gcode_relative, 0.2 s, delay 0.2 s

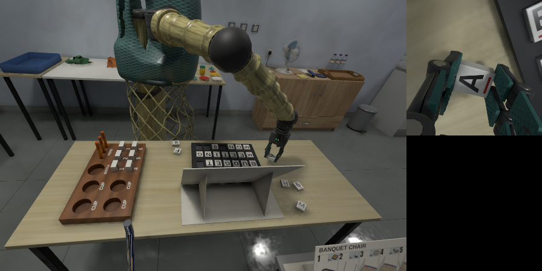R 723 -325 67, 1 -1 -100, -93 38 -1, 41. Base. Camera 504 -1144 705, -15 79 -59, 96 25 9

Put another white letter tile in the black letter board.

G91 G1 X-56.5 Y-1.3 Z2.1 A0.5 B0.0 C-7.7 S31.3
